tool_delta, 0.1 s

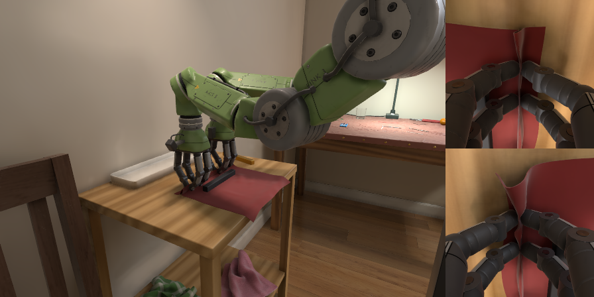R -11 281 776, 0 100 0, 85 0 -52, 0, tips 18 -7 147, 18 8 147, -18 8 148, -18 -8 148. L -82 281 657, 0 100 0, -85 0 52, 0, tips 18 8 148, 18 -8 148, -18 -7 148, -18 8 148. Base. Camera 298, 0 27 96, 100 1 0

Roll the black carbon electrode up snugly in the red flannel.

R500507492513500500500t500515493i500478489m500475487r500524487 L500494492487500500500t500482491i500524487m500524486r500476486 B500500500
